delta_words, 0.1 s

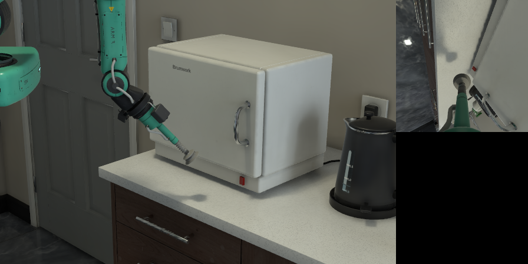R -12 589 1551, 67 74 7, 42 -46 78, 40. Camera 704, 0 32 95, 100 -1 0

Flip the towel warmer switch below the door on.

done
